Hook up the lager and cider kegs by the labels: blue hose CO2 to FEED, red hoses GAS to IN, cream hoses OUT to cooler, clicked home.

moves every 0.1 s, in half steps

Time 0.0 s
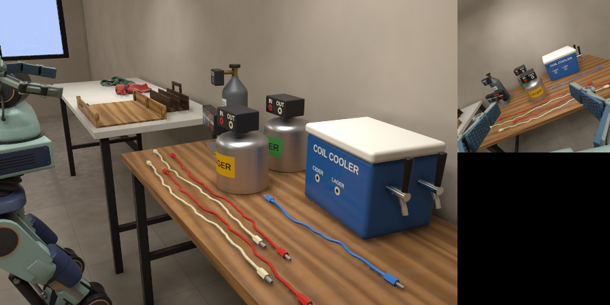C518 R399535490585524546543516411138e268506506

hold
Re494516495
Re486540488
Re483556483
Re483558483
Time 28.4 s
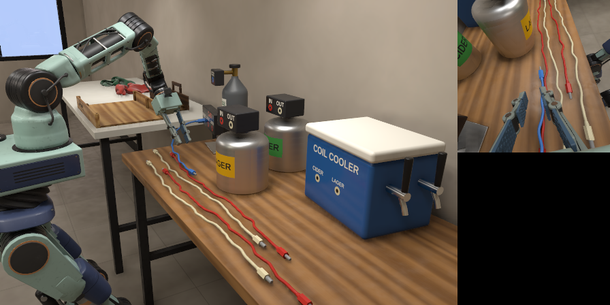C518 R454609619540579453423501436030e428510575

R503524466497518500500
R501516487498508501500
hold
hold
hold
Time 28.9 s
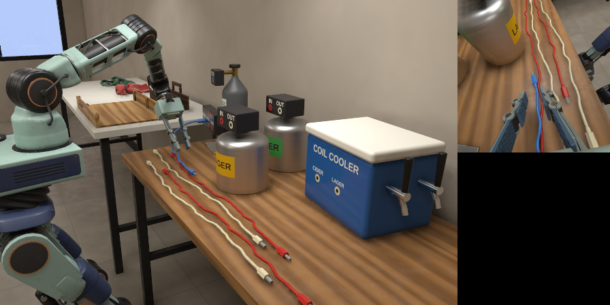C518 R454613612534578448416500446030e429512574

R506510488500500500503
R514518475500500500497
R524528458
R529536447503500500494
R529540447
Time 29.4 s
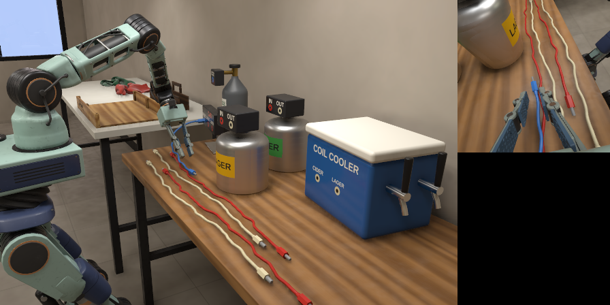C518 R459619604534578448416500446025e434511570

R526540457501500502500e529508475
R516536474501500502500
R510532486
R501520494
R502510499
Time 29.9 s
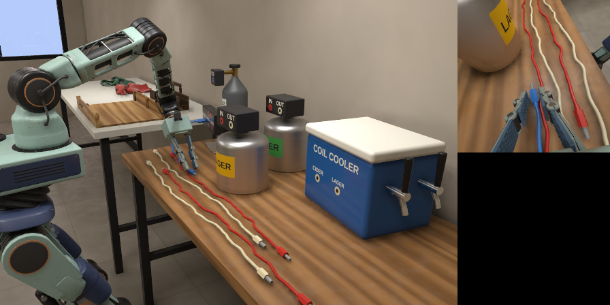C518 R463627597533579449416500446025e438514567

R508504504
R514502510
R519500513
R519500513
R518502512
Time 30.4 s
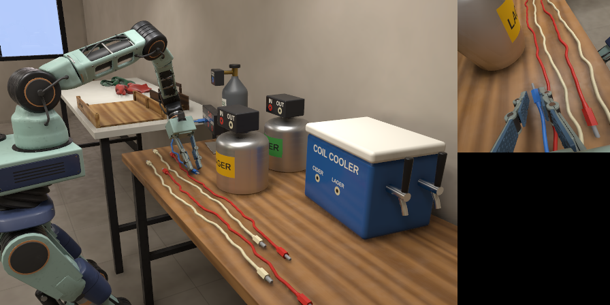C518 R466628600533579448416500446025e438517568

R514504510
R507510507
R502512503
R500508500
hold
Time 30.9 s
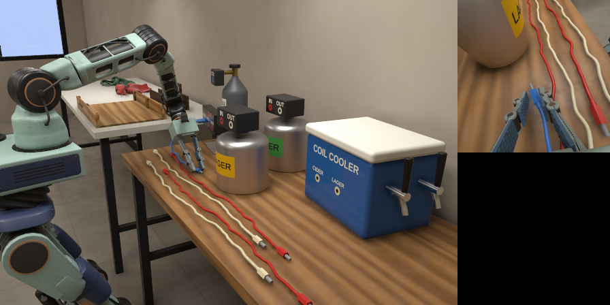C518 R468630601533579449416500446025e438519569

hold
hold
hold
R500500500500500500475
hold
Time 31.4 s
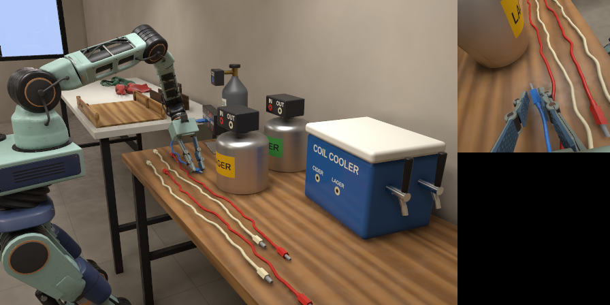C518 R468630601533579449416500446022e438519569

hold
hold
hold
hold
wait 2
R500486500500498500500
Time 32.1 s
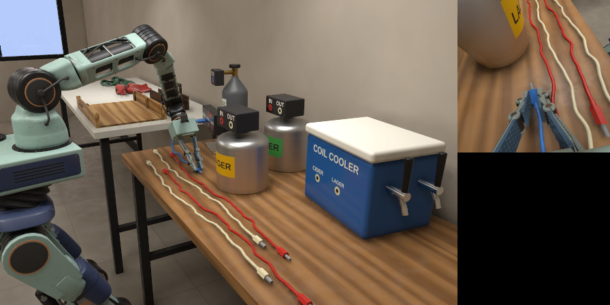C518 R468630601533579449416500446015e438519569

R500470503500494500500
R500444510500488500500
R498426521498480501500
R496416547498470501500
R496420570498464501500e474462501
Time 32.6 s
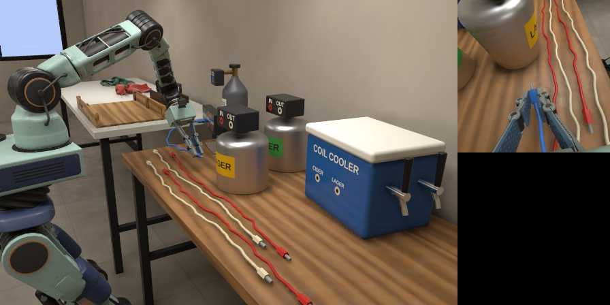C518 R468614606541579455426500433015e435508567

R495422582500458500500e475470506
R497424586499456498500
R497422586500456500500
R497420586500456500500
R499418582500456500500
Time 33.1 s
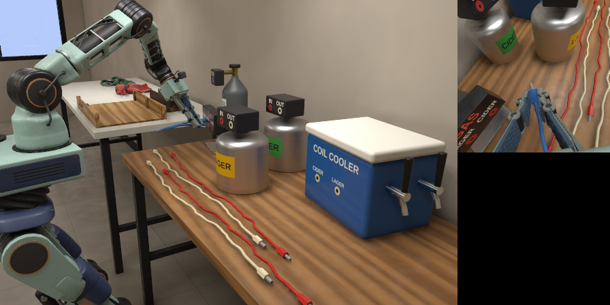C518 R467593629555579474459499409015e428500568

R500420579500458500500
R500418579502458499500
R496418581502456499500
R495418582500454500500
R494420581500456500500
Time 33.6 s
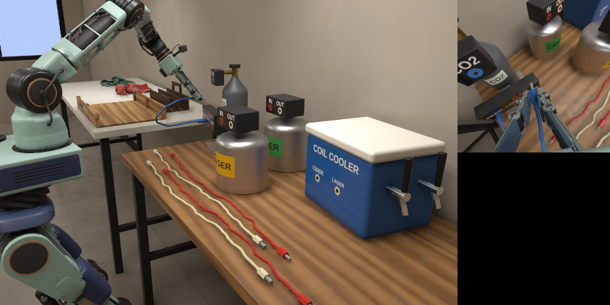C518 R466570651561579499499499400015e423493567

R496428574502460499500
R501440563502466499500
R511462543502476499500
R519484526500484500500
R514496510
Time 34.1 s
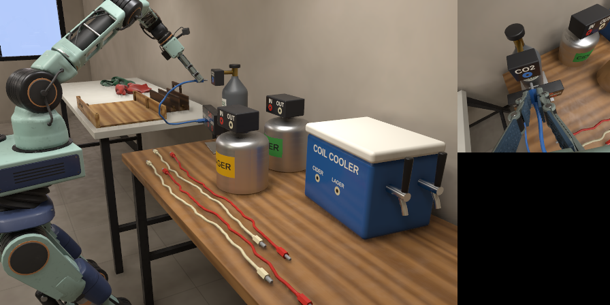C518 R467557665560579515525499403015e422493568

R505498504
R500498500503500500500
hold
hold
hold
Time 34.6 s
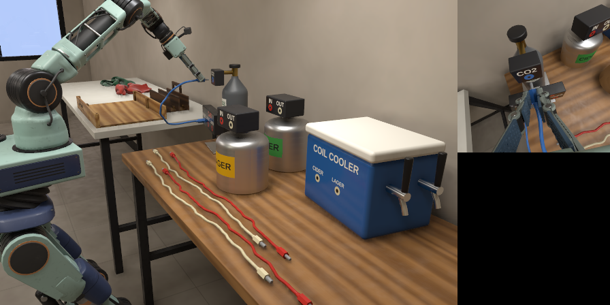C518 R469557666559579517527500404015e422492567

hold
R502500503
R507500503
R510502503
R510500503
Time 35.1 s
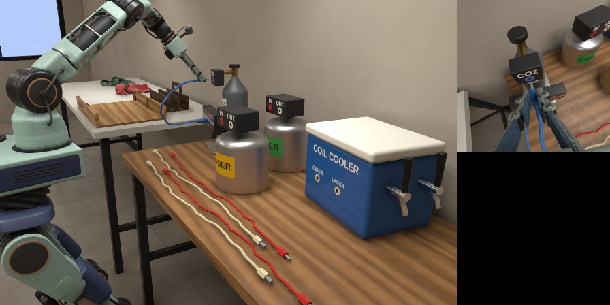C518 R470557666559579516527500404015e422493568

R510500503
R510500503
R510500503
R510500503
R510500503
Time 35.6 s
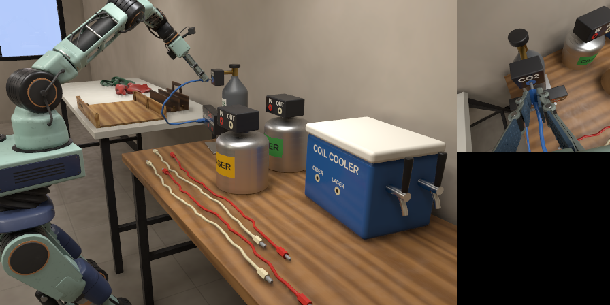C518 R473557667559579516527500404015e423495568

R511500505
R510500503
R511500502
R511498505
R512498503
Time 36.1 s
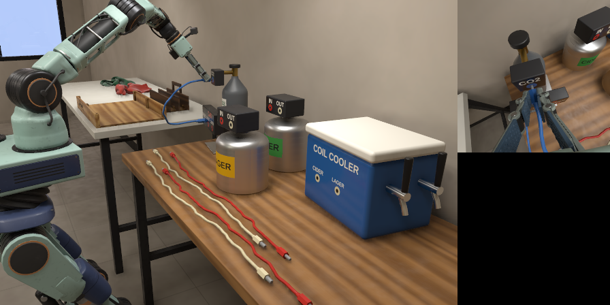C518 R475557668559579516527500404015e423496569

R515500504
R513500505
R513500505
R516500506
R518500504
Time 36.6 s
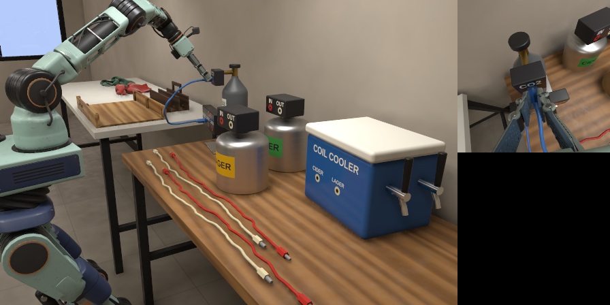C518 R476557668559580516527500404015e423498571

R519500506502500496500
R521500505
R518500504
R519500506
R522500507
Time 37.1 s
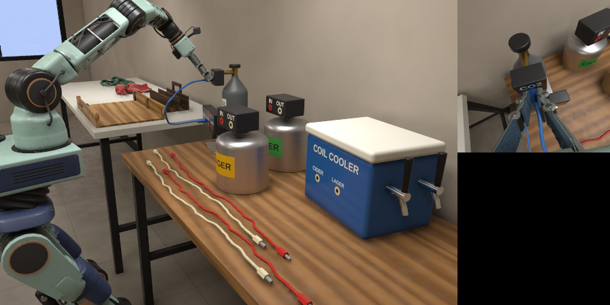C518 R477557669559579516526499404015e423499571

R503502500500500500500
R501502502502500499500
hold
R506502501
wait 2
R503500500500500497500
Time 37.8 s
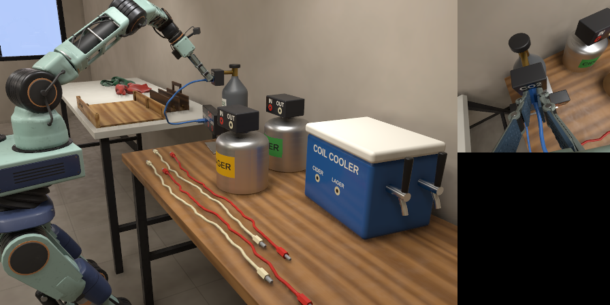C518 R477557669559579516527500404015e424498570

R500500500
hold
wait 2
R499498498
R497498500500500500515
hold
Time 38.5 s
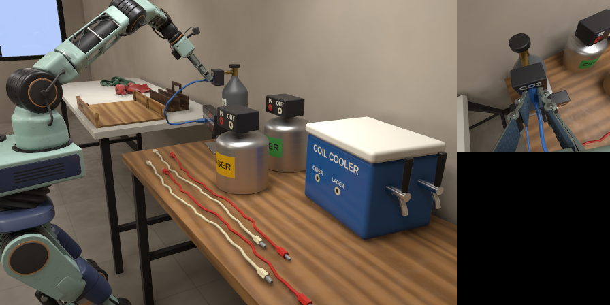C518 R477557668560578516527500404018e423497570

R497500500
hold
R499498498
R493488497
R485474493500498500500
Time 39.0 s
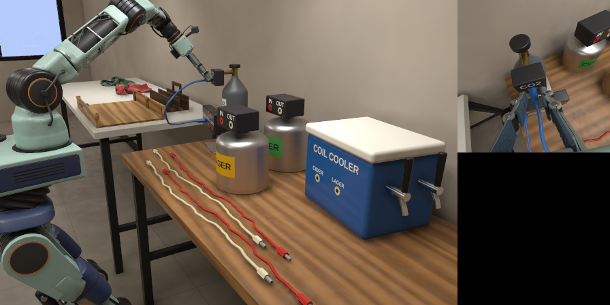C518 R475555668560578517527500404030e423496570

R470456485500488500500
R457448474502476499500
R461468456504462495500
R474498440504452492500
R484526430504448495500
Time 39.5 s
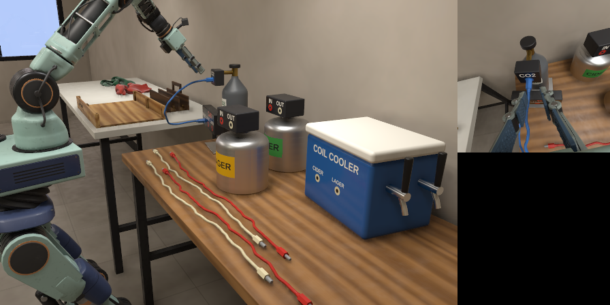C518 R467548657556574537555500417030e424479549

R484544430504446495500
R483560438505448497500
R478576445503448498500e521490419
R475590451503446500500
R472600454501446502500
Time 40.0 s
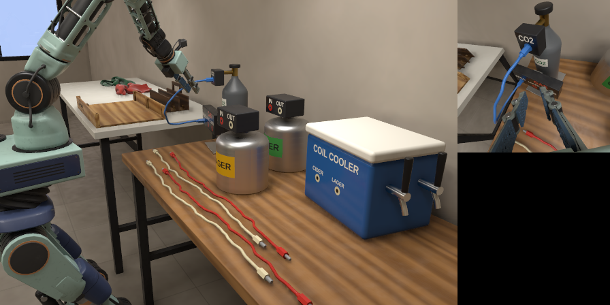C518 R461567642534570563588499453030e428472524

R470606458500446503500
R469606460500448503500
R472604461498448501500
R472600461496448501500
R475590461494448502500
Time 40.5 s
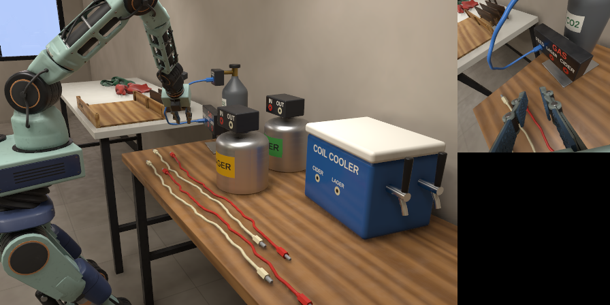C518 R455592632504571570600499495030e442484518

R478582462491448501500
R482572464490452500500
R482566468489456498500
R487554482492468499500
R492538496494480499500
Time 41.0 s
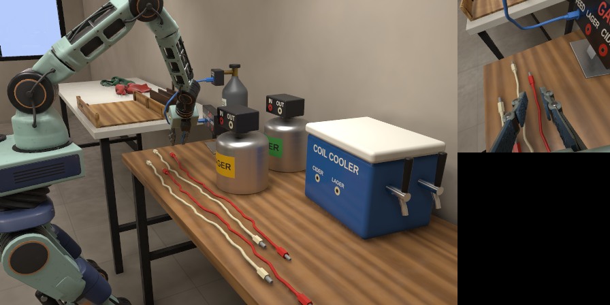C518 R450611624476576561593500536030e443489532

R496520501
hold
R500500500500500500500
hold
hold
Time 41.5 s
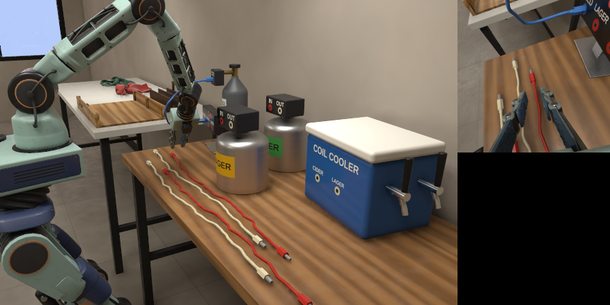C518 R449613624474576559592500540030e444491534

R495506511
R490514524
R483526539
R479536550502500499500
R475540555
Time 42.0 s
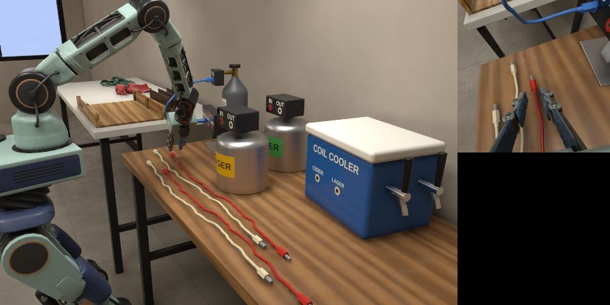C518 R445620633474576559591500540030e445496540

R477540551
R483538539501500502500
R489534525
R493528515502500499500
R497522510
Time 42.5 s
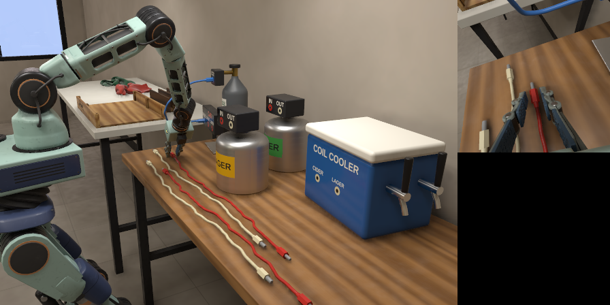C518 R442629641473576560591500541030e448506547

R500512503
R501508502500500500490
R501508502500500500490
R500508500499500498490
R500508500499500498490
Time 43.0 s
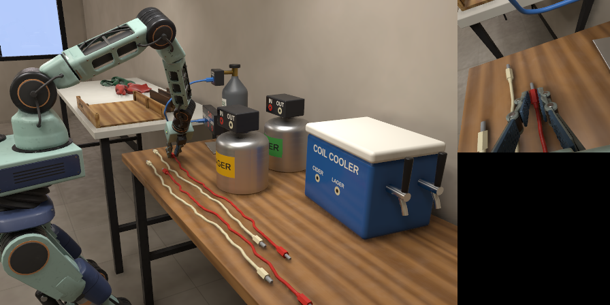C518 R441629642473575560591500541018e448507547

R500506500499500498490
R502506499500502500491
R502506499500502500491
R502506499499500498492
hold
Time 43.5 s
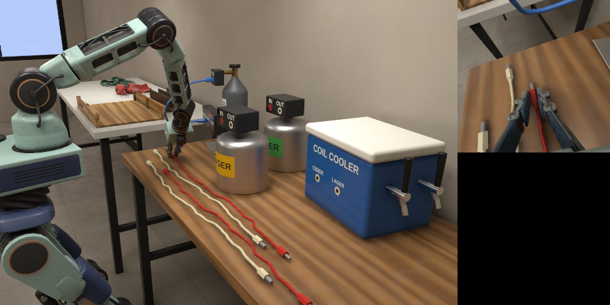C518 R441629642473575560591500541017e449507547

hold
hold
hold
R502504499500500500514
R502500499500500500508
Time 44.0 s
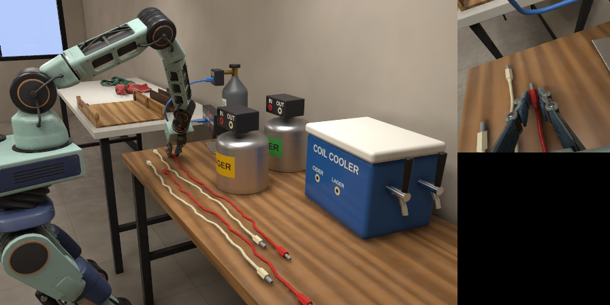C518 R442629642473575561591500541027e449507547

R499500496
R501500494
hold
hold
R500500500498500501475
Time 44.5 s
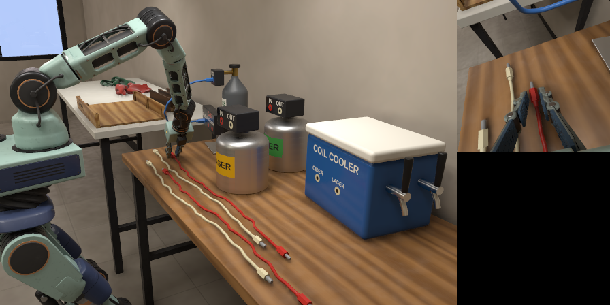C518 R442629641473575560591500541023e449507546

hold
hold
hold
hold
hold
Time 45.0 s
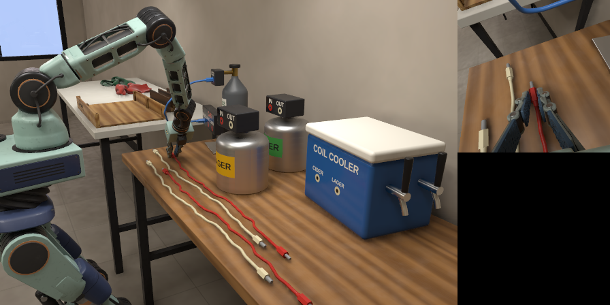C518 R442629641473575560591501541017e448507547

R500486500502504499500
R500468500499508498500
R506448501496520498500
R512438503494532499500
R523448505492542499500
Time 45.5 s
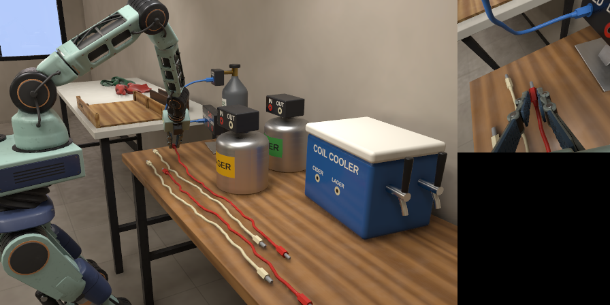C518 R444618641485577562597500523017e444497544

R531466510489546498500
R531482510486548498500
R534486510489550498500
R530486508492550499500
R529486506493550500500
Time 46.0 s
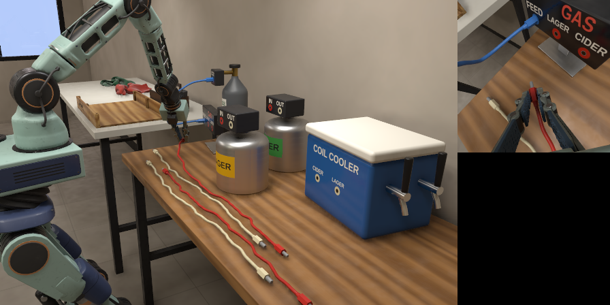C518 R452613643512583554597501478017e431487552

R526482509496552501500e430474547
R523480508499552498500e443482538
R522482504500550497500
R521482505502550496500
R520484503504552495500
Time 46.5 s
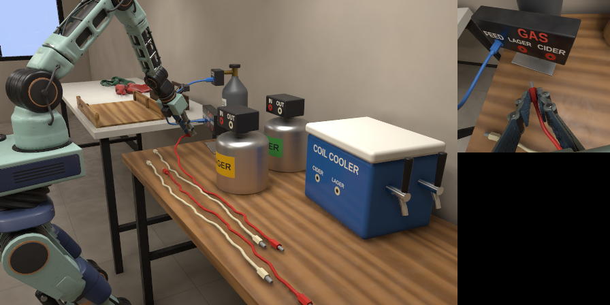C518 R458608645536583542576500435017e418483561

R516484506505550494500
R517482507506550491500
R519482506506548488500
R522484507506546488500
R523488508506542491500
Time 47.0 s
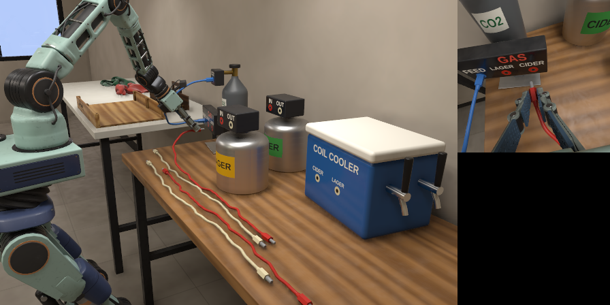C518 R463604646556578527544500410017e412485568

R521494509503532493500
R519498506500520497500
hold
R503500500500502500500
hold
hold
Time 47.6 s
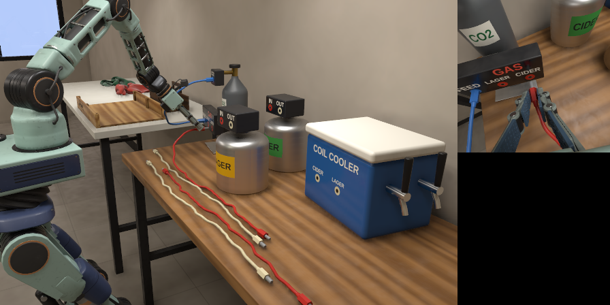C518 R467603648562576518528500404017e411490572

hold
hold
hold
hold
hold
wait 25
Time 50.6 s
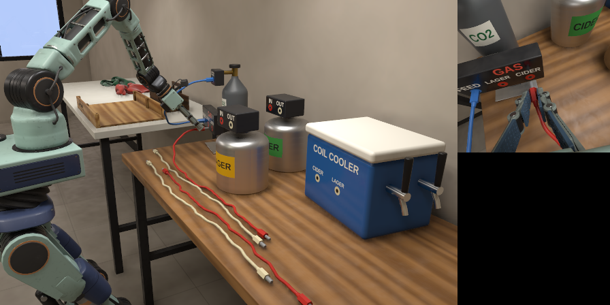C518 R467603648562576518528500404017e411490572

hold
hold
hold
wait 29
R504500502
R507502503
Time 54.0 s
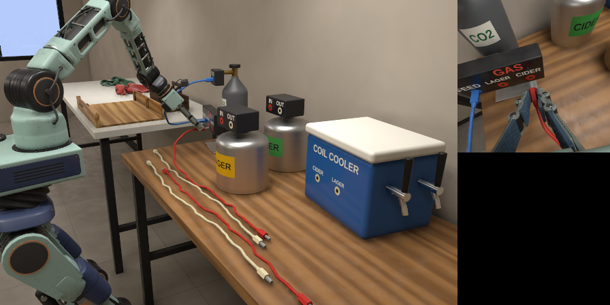C518 R467603648562576518528500404017e412490572

R508502501502502499500
R508502501
R510502503
R510502503
R510502503
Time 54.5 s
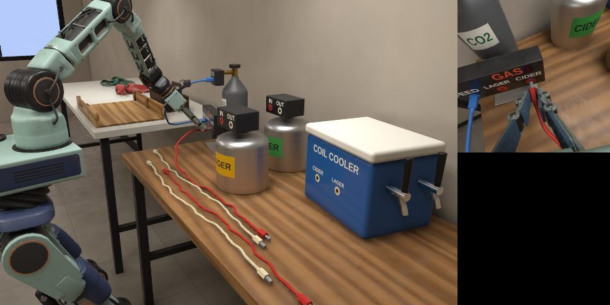C518 R470604648563576518527500404017e412491573

R510500503
R510500503500502500500
R510500503
R510500503
R510500503
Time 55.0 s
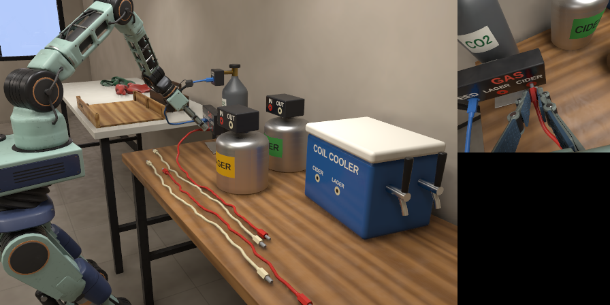C518 R472604649563576517526500404017e413492573

R512500503
R514500502
R512500503
R515500504
R518502504
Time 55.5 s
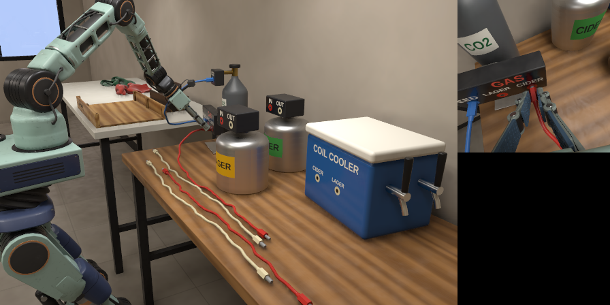C518 R473604650563576517526500403017e415493573

R518502504
R521502505
R522502507
R525500507
R523502505
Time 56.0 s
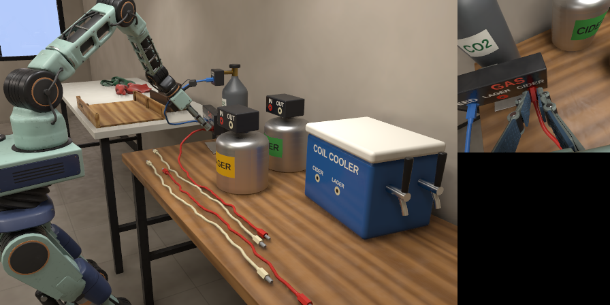C518 R475604650562577517526500404017e416494573

R523502505
R526502506
R529502506
R503504500500500500500
R503502500500500497500
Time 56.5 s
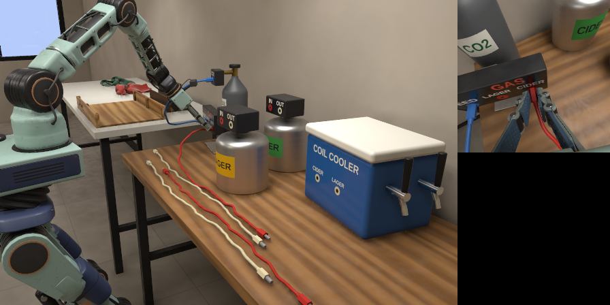C518 R475604650562577517526500404017e416494573

R503502500
hold
hold
hold
R502500499502500496500
R499500498
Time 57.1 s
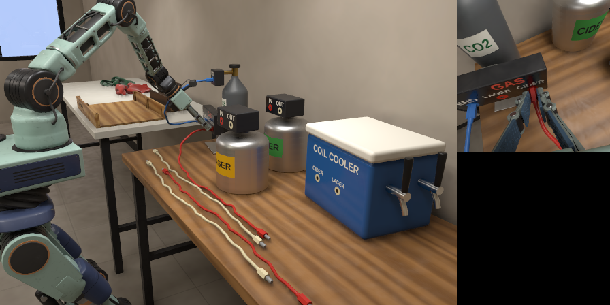C518 R475604650563576518527500404017e415493573

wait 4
R497500500
hold
hold
R496500498500500500515
R496500498500500500513
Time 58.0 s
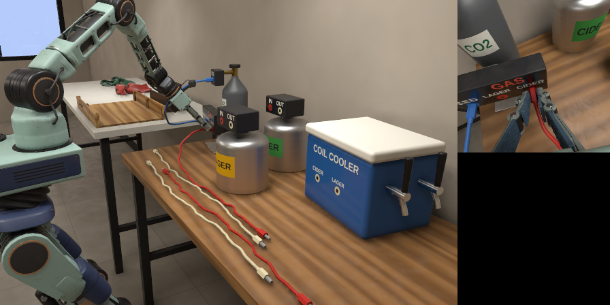C518 R474604650563575518527500404020e415493573

hold
hold
hold
hold
R497494500
R490484497
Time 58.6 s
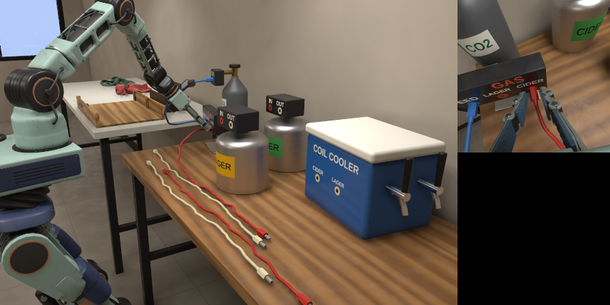C518 R474603650563575518527500404030e414493573

R477466492498494501500
R461448483498484501500
R460454467498472504500
R470478450497462510500
R483506438492454513500
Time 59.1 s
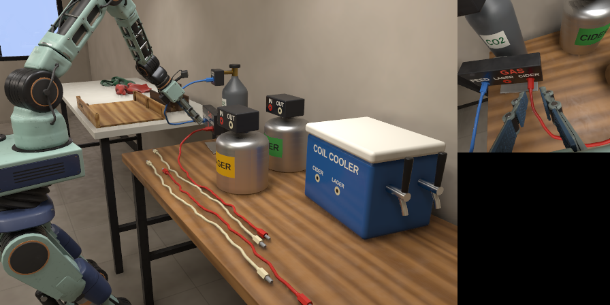C518 R465594641555578531549500413030e411479562

R491520433490452514500
R493526431489452513500
R490526431491450511500
R485524434493450507500
R481522432495452506500
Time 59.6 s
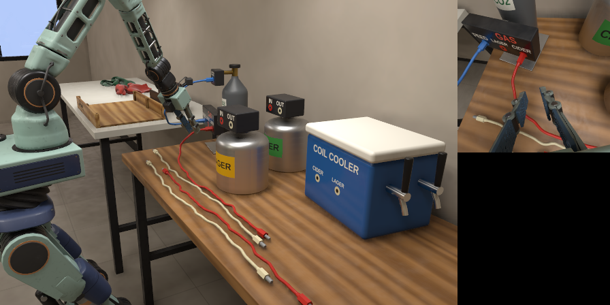C518 R462600623530584544583499444030e416472546

R479524429496450505500
R479522429497450502500
R478520432498450501500
R474518433501448502500
R476516429504448502500
